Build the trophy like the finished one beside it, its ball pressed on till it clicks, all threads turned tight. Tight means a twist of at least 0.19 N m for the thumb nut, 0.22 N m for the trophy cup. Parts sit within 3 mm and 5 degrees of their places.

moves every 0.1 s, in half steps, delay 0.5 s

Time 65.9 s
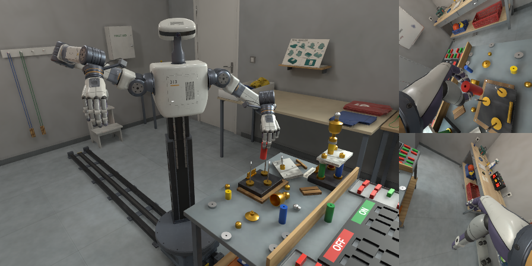C522 R415570464500600500526500403096t515488623i521606624m504606625r487607622l472604602e351524547 L574628520500600499505501600021t516472624i524434625m507437625r490459557l479459552e596615616

hold
hold
hold
L500510500499500494500
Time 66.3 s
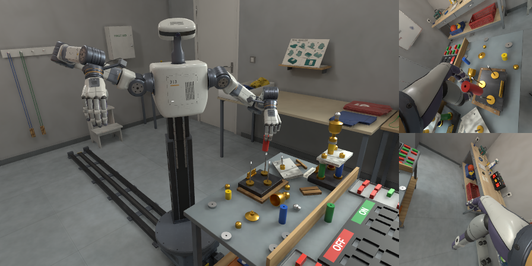C522 R415570464500600500526500403096t515488623i521606624m504606625r487607622l472604602e351524547 L582629542500600499510501599021t516472624i524434625m507437625r490458557l478458551e588616638

L501522502496500489500
L498530501
L498534501498500497500
L500548500
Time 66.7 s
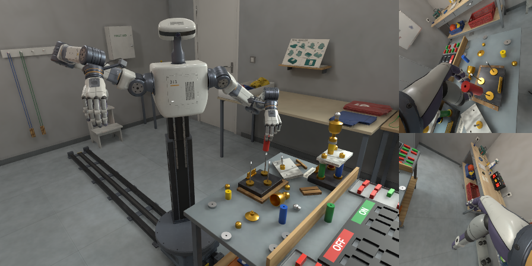C522 R415570463500600500526500403096t515488623i521606624m504606625r487607622l472604602e351524547 L583630544500600500510500599021t516472624i524434625m507437625r490458556l478458551e585617642

L500562500
L500570500
L500572500
L500574500
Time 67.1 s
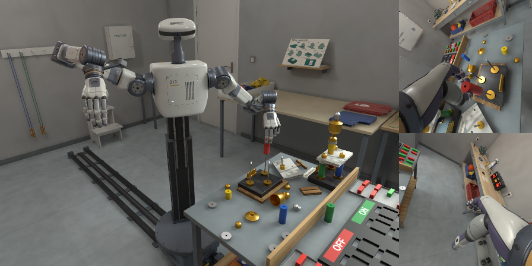C522 R415570464500600500526500403096t515488623i521606624m504606625r487607622l472604602e351524547 L583635544505600498510502599021t516472624i524434625m507437625r490458556l478458551e582619644

L498570501
L498558501
L500540500
L502520499
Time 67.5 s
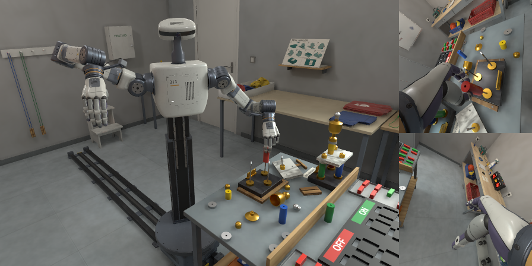C522 R415570464500600500526500403096t515488623i521606624m504606625r487607622l472604602e351524547 L583648544505600498510502599021t516472624i524434625m507437625r490458556l478458551e577622647

L500506500
hold
hold
Lt500490498i499505499m499505498
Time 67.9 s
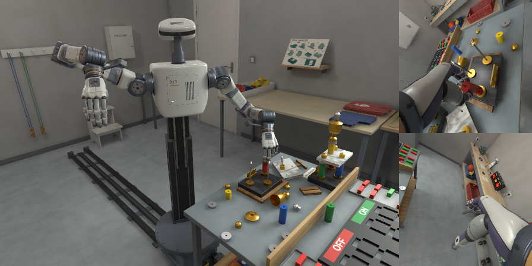C522 R415570464500600500526500403096t515488623i521606624m504606625r487607622l472604602e351524547 L583661544505600498510502599021t516472624i524434625m507437625r490458556l478458551e571625649

Lt500497499i500502499m500502499
Lt500501500i500499500m500499500
L500496500t500503500i500497500m501497500
L500476500t500504500i500495500m500495500
L500448496t500508500i500491500m500490500r500500503l501502502
L500418484t500506500i500495500m500492500r500501504l500501503e534492476
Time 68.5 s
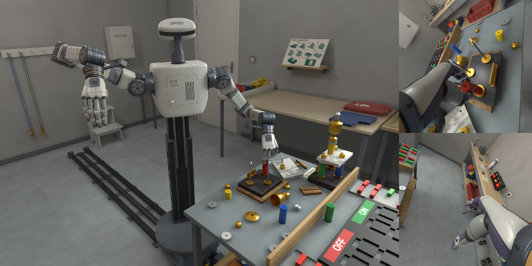C522 R415570464500600500526500403096t515488623i521606624m504606625r487607622l472604602e351524547 L583663544506600498510502599021t516472624i524434625m506437625r490458556l478458551e570625649

L500400468500498500500i500497500m500494500r500502507l501502506
L498410436501496502500r500500504l500501505
L498434404502494503500r500500504l500501502
L500474383502492503500r500500502l500500502
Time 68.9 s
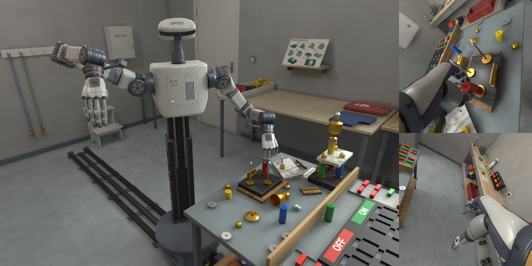C522 R415570464500600500526500403096t515488623i521606624m504606625r487607622l472604602e351524547 L583661545506600498510502599027t516475624i524431625m507434625r490458556l478458551e571625649

L499508374499490503500r500500502e526514372
L498530375499490503500t499500500r500500502e497528377
L496538376499492503500l501500501e480530380
L497542377499492503500r500501501l501500501e469526386
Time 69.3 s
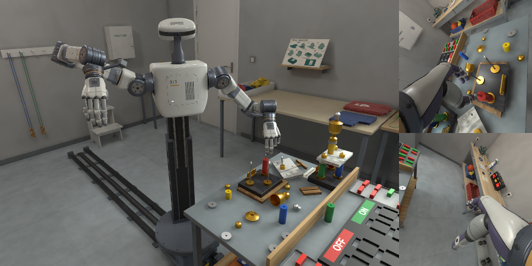C522 R415570464500600500526500403096t515488623i521606624m504606625r487607622l472604602e351524547 L583645540506600497509502600039t516480624i524426625m507426625r490459561l479460556e581623639

L496546376499492503500
L496548376499492503500
L494550377499492503500
L495552386498492501500
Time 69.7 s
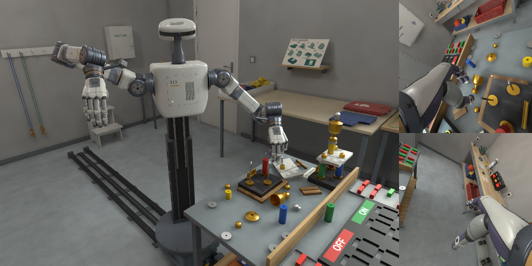C522 R415570463500600500526500403096t515488623i521606624m504606625r487607622l472604602e351524547 L583643512503600499502501600040t515481624i524426625m507425625r490459565l478461558e589625612

L495552402498494501500
L495548431498496501500
L496540461
L496526484499498498500
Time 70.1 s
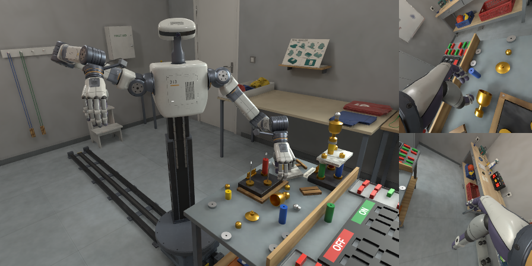C522 R415570464500600500526500403096t515488623i521606624m504606625r487607622l472604602e351524547 L583650489501600500497500600040t515481624i524426625m507425625r490460566l479461559e583628588

hold
hold
hold
hold
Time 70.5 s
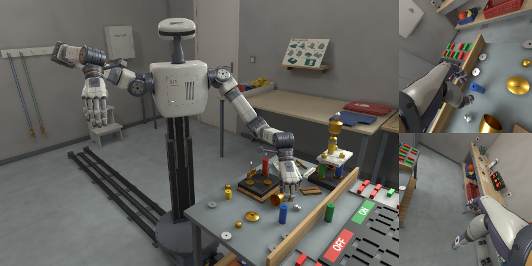C522 R415570463500600500526500403096t515488623i521606624m504606625r487607622l472604602e351524547 L582660467499600501492499600040t515481624i524426625m507425625r490460566l479461559e575627570

L502520499
L503540501
L503546501
L502538499t500495500i500504500m500505500
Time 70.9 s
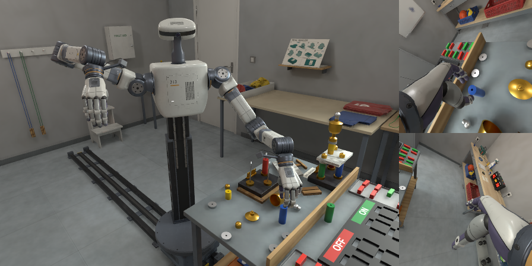C522 R415570464500600500526500403096t515488623i521606624m504606625r487607622l472604602e351524547 L582664463500600501490499600040t515481624i524426625m507425625r490460566l479461559e573627568

L499524498497502499500
L498514501t500495500
L500504500500500500500t500496500i500504500m500505500
Lt500496500m500505500
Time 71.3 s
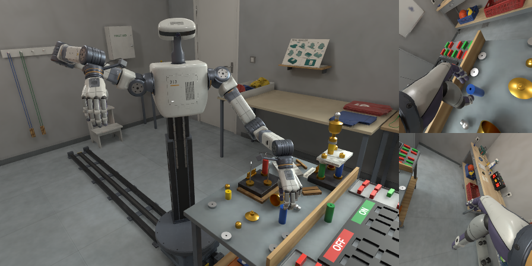C522 R415570464500600500526500403096t515488623i521606624m504606625r487607622l472604602e351524547 L582667463500600501490499600040t515481624i524426625m507425625r490460566l479461559e572628568

L500500500t500496500i500503500m500505500
Lt500496500i500503500m500505500
Lt500501500i500503500m499500500
Li500504501m500499500
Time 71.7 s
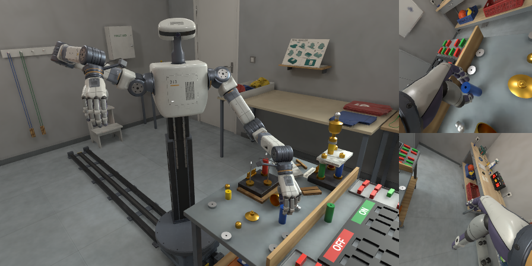C522 R415570463500600500526500403096t515488623i521606624m504606625r487607622l472604602e351524547 L582674463500600500491500600031t515476624i524430625m507430625r490460566l479461559e571629569

L500498500
L501480502t501494499i499500500m500503499
L500456504t501489498i499501499m500505499r500500498l500500498
L501430518t501491499r500500497
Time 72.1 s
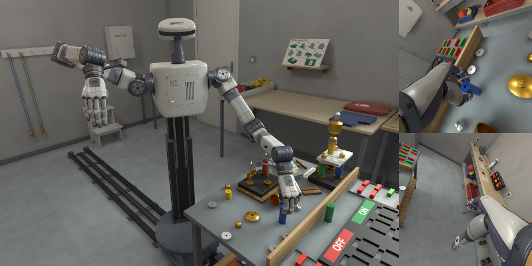C522 R415570464500600500526500403096t515488623i521606624m504606625r487607622l472604602e351524547 L582674463500600500491500600025t515474625i524433625m507434625r490460566l479461559e571629569

L499414535500502500500i500502499m500505499l500500497
L500410557t500493499i500503499m500507498r500500497
L499416574500504500500t500491498r500500497l501499498
L500426588t500489497i500503499m500508497l501499498
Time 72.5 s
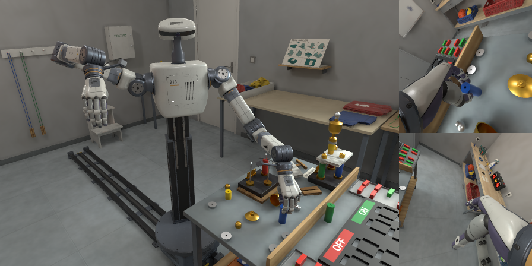C522 R415570463500600500526500403096t515488623i521606624m504606625r487607622l472604602e351524547 L582673463500600500491500600025t515475625i524436626m506434625r490460566l479461559e572629569

L500434597501504502500t500488496i500504499r500500497l501499498
L500442604501504502500t500487496m499509497l500500498
L499448607501504502500t500486496i499504499m499509496r500499497l500500498
L500452608503506501500l500500498
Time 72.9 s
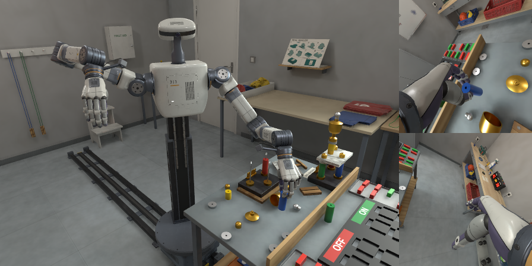C522 R415570463500600500526500403096t515488623i521606624m504606625r487607622l472604602e351524547 L582656470500600500492500600022t516472625i523436625m506434626r490460563l479461556e577627574

L500454608r500499498l500499498e524486586
L499460599501504502500r500499498
L499470586501504502500
L500482564
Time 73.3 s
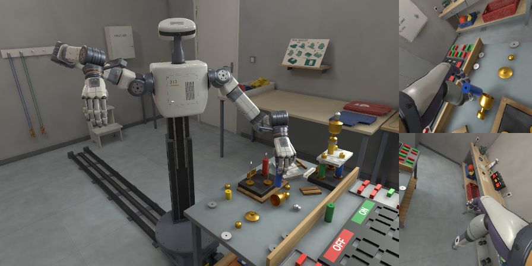C522 R415570463500600500526500403096t515488623i521606624m504606625r487607622l472604602e351524547 L582643487500600499494501600021t516472624i524436625m507435626r490460560l479460554e585627590

L500496544502502499500r499498499
L500502521
hold
L500500500
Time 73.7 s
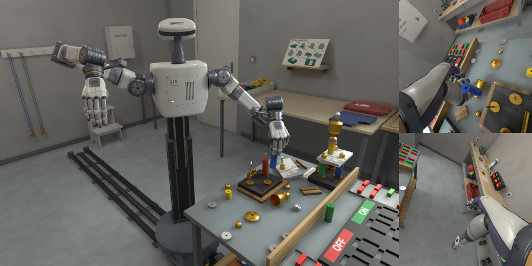C522 R415570464500600500526500403096t515488623i521606624m504606625r487607622l472604602e351524547 L582632512500600499497501600021t516471624i523436625m506435625r490459557l478459551e590624608

hold
hold
L496506500499500498500t499487496
L491514500500500496500
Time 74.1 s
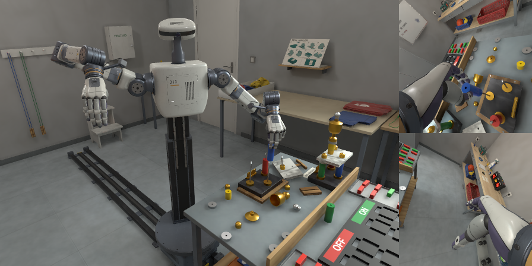C522 R415570464500600500526500403096t515488623i521606624m504606625r487607622l472604602e351524547 L581630522500600499499501600021t516471624i523436625m506435625r490457556l478459551e590623618

L491526500
L497536499499500498500
L500552500
L501564502
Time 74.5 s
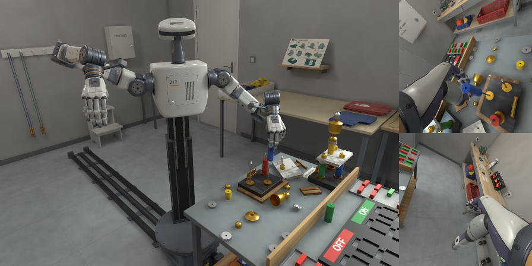C522 R415570464500600500526500403096t515488623i521606624m504606625r487607622l472604602e351524547 L581630523500600500499500600021t516471624i523436625m506435625r490457556l478459551e590622618

L500570500
L500570500
L498568501
L498564501
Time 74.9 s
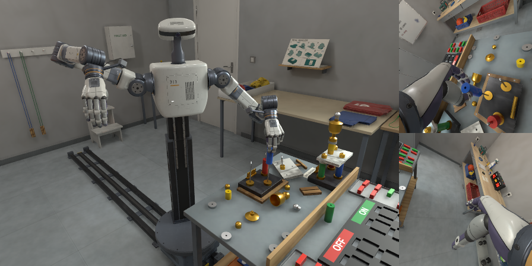C522 R415570464500600500526500403096t515488623i521606624m504606625r487607622l472604602e351524547 L580636522503600499499501600021t515471624i523437625m506435625r490457556l478459551e588624620

L500552500
L500536500
L500518500
hold
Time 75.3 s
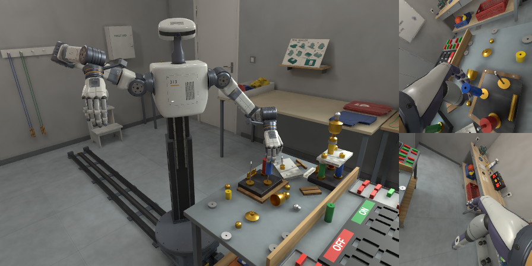C522 R415570464500600500526500403096t515488623i521606624m504606625r487607622l472604602e351524547 L580651523502600499499501600021t515471624i523437625m506435625r490457556l478459551e583628625

hold
hold
hold
L500500500t499490497i500502499m500507497
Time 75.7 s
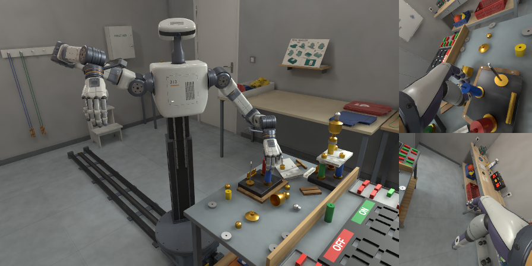C522 R415570464500600500526500403096t515488623i521606624m504606625r487607622l472604602e351524547 L580661523502600499499501600021t515471624i523437625m506435625r490457556l478459551e579630627

Lt500497499i500501500m500503499
Lt500501500i500499500m500499500
L500496500t500503500i500497500m500497500
L500482500t500505500i500494500m500495500e500502496
L500468500t500508500i500491500m500492500r500502504l500501502
L500466500t500506500m500494500r500501503l500502505
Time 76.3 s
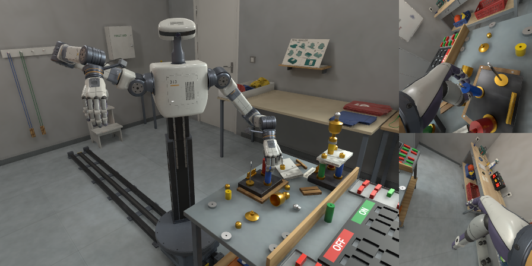C522 R415570464500600500526500403096t515488623i521606624m504606625r487607622l472604602e351524547 L580661523502600499499501600021t515472624i523436625m506435625r490457556l478459551e578631627

L500470500t500503500m500497500r500502507l500501504
L500482500r500500504
Lr500501503l501500502
Lr500500502
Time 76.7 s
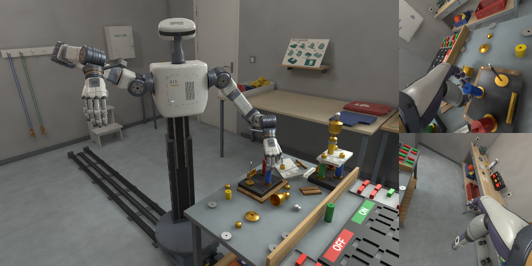C522 R415570464500600500526500403096t515488623i521606624m504606625r487607622l472604602e351524547 L580659523502600499499501600029t515476624i523432625m506431625r490457556l478459551e578631627

Lr500500502
Lr500500502l500500502
Lt500503501i499495502m500504498
Lt500513502i497485503m499517487r500501501
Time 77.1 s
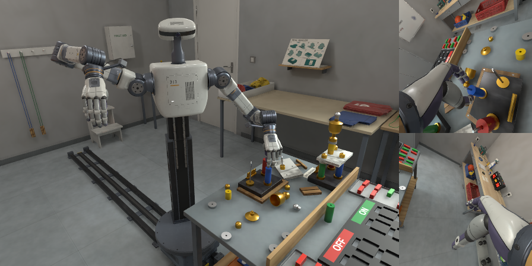C522 R415570464500600500526500403096t515488623i521606624m504606625r487607622l472604602e351524547 L580654523502600499499501600039t515480624i523426625m506426625r490459562l478460556e580630626

Lt500524501i495475501m499529467r500501501
Lt501527498i494475497m500524458l501500501
Lt501520497i495483496m501513464r500500501
Li496493497
Lm500500492
hold
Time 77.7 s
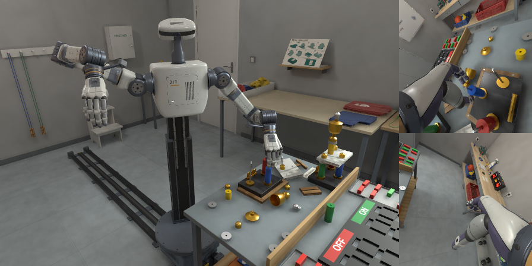C522 R415570464500600500526500403096t515488623i521606624m504606625r487607622l472604602e351524547 L580654523502600499499501600041t514482625i523423626m506428624r490459565l478460558e580630626

Li500499500m500500499
hold
hold
L504480495498496501500
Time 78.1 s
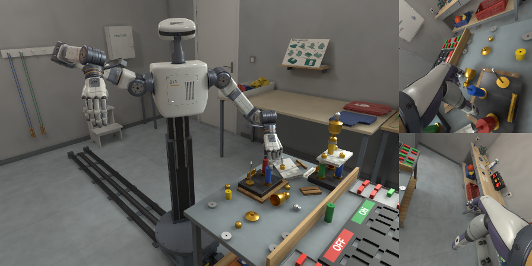C522 R415570464500600500526500403096t515488623i521606624m504606625r487607622l472604602e351524547 L580654523502600499499501600070t515511623i516396624m506457577r490460566l479460559e580630626

L513460486497486502500t500495502i500506502
L528456468493470504500t500488502i500511502
L542466453491454508500i500512501
L555478439487440510500t500488500i500511500
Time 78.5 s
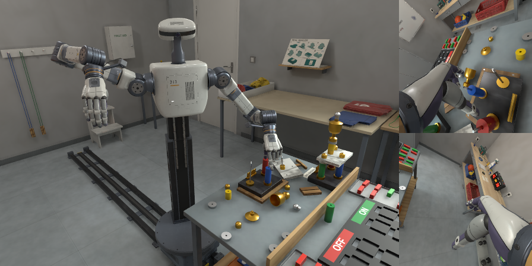C522 R415570464500600500526500403096t515488623i521606624m504606625r487607622l472604602e351524547 L580654523502600499499501600072t515512623i515394624m506456574r490460566l479460559e580630626

L560488431487432510500i500510500
L562496428485428511500i500512500
L564500427484428509500t500497498i500511500
L562506428484428509500t500490500i500510500
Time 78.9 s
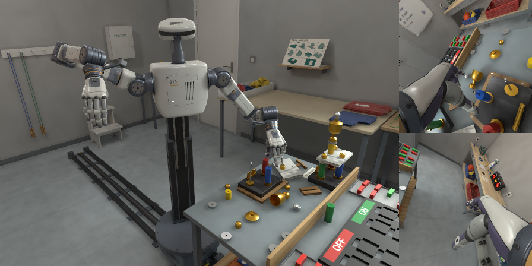C522 R415570464500600500526500403096t515488623i521606624m504606625r487607622l472604602e351524547 L584647518501600495483505598061t515506625i515403626m506457574r490460566l479460559e581630621

L561506429484430509500t500488500i500505500
L560508427484430509500t500488500i500504500
L560510427484428509500t500499500i500505500
L561514429484428509500t500496499i501510498m500500498r500500498l500500499
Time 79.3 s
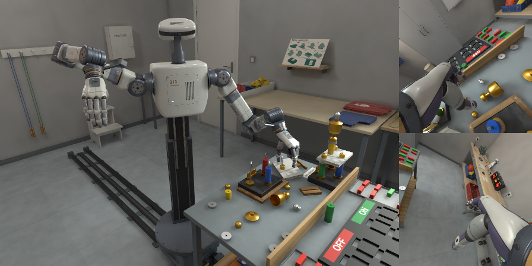C522 R415570464500600500526500403096t515488623i521606624m504606625r487607622l472604602e351524547 L597644503497599485438510578044t516496625i515417626m506457574r490460566l479460559e575636605

L561518429486428508500t499500500i500502500m500499500r500501500l500501500
L559528430486432508500t500493499i500504499m500500499r500500499l500500499
L553540431486436508500t499498501i499495501m500500501r500500501l500500501e500432403
L543554443488446507500t500499500e516428424
